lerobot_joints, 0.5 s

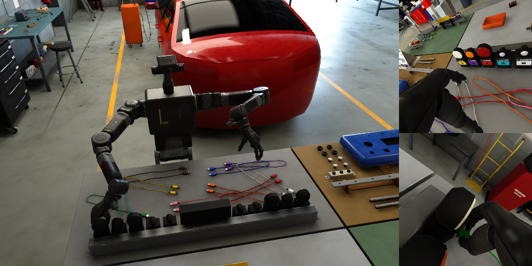R joints 87 32 -97 53 -125 88 -65, 632 -392 51, 11 0 -99, 5 -100 1, 12, tips 11 33 124, 24 58 125, 6 61 125, -10 43 56, -22 42 51. L joints 123 75 -109 121 -113 86 -92, 440 369 216, 8 -11 -99, -77 -64 0, 96, tips 15 12 123, 24 -105 124, 6 -106 125, -10 -40 66, -21 -39 60. Torso joints 304. Base. Camera 1666 -63 1191, -83 12 -55, 16 99 -3
{"right_j1.pos": 86.7, "right_j2.pos": 32.0, "right_j3.pos": -96.7, "right_j4.pos": 53.5, "right_j5.pos": -125.0, "right_j6.pos": 88.3, "right_j7.pos": -65.2, "right_grip.pos": 12, "right_thumb_x.pos": 11.5, "right_thumb_y.pos": 32.7, "right_thumb_z.pos": 124.2, "right_index_x.pos": 23.8, "right_index_y.pos": 58.2, "right_index_z.pos": 124.7, "right_middle_x.pos": 5.8, "right_middle_y.pos": 61.1, "right_middle_z.pos": 125.2, "right_ring_x.pos": -9.9, "right_ring_y.pos": 43.1, "right_ring_z.pos": 55.9, "right_little_x.pos": -21.7, "right_little_y.pos": 41.6, "right_little_z.pos": 51.0, "left_j1.pos": 123.3, "left_j2.pos": 75.1, "left_j3.pos": -108.7, "left_j4.pos": 121.5, "left_j5.pos": -113.5, "left_j6.pos": 86.0, "left_j7.pos": -92.4, "left_grip.pos": 100, "left_thumb_x.pos": 15.1, "left_thumb_y.pos": 12.3, "left_thumb_z.pos": 123.0, "left_index_x.pos": 23.9, "left_index_y.pos": -105.4, "left_index_z.pos": 124.3, "left_middle_x.pos": 6.1, "left_middle_y.pos": -106.2, "left_middle_z.pos": 125.3, "left_ring_x.pos": -9.8, "left_ring_y.pos": -40.3, "left_ring_z.pos": 66.0, "left_little_x.pos": -21.3, "left_little_y.pos": -39.1, "left_little_z.pos": 59.5, "t1.pos": 304.4, "forward.pos": 0.0, "left.pos": 0.0, "turn_left.pos": 0.0}

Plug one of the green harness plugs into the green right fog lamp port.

{"right_j1.pos": 86.8, "right_j2.pos": 33.7, "right_j3.pos": -96.7, "right_j4.pos": 57.1, "right_j5.pos": -125.2, "right_j6.pos": 89.1, "right_j7.pos": -63.5, "right_grip.pos": 0, "right_thumb_x.pos": 19.5, "right_thumb_y.pos": 58.7, "right_thumb_z.pos": 114.2, "right_index_x.pos": 21.5, "right_index_y.pos": 45.3, "right_index_z.pos": 119.3, "right_middle_x.pos": 5.4, "right_middle_y.pos": 49.4, "right_middle_z.pos": 120.1, "right_ring_x.pos": -10.0, "right_ring_y.pos": 43.4, "right_ring_z.pos": 55.7, "right_little_x.pos": -21.1, "right_little_y.pos": 41.1, "right_little_z.pos": 51.2, "left_j1.pos": 123.3, "left_j2.pos": 75.1, "left_j3.pos": -108.7, "left_j4.pos": 121.5, "left_j5.pos": -113.4, "left_j6.pos": 86.0, "left_j7.pos": -92.4, "left_grip.pos": 100, "left_thumb_x.pos": 15.0, "left_thumb_y.pos": 12.0, "left_thumb_z.pos": 123.1, "left_index_x.pos": 23.6, "left_index_y.pos": -105.5, "left_index_z.pos": 124.3, "left_middle_x.pos": 6.1, "left_middle_y.pos": -106.2, "left_middle_z.pos": 125.3, "left_ring_x.pos": -10.0, "left_ring_y.pos": -40.3, "left_ring_z.pos": 66.3, "left_little_x.pos": -21.0, "left_little_y.pos": -39.2, "left_little_z.pos": 59.4, "t1.pos": 304.3, "forward.pos": 0.2, "left.pos": 0.0, "turn_left.pos": 0.1}
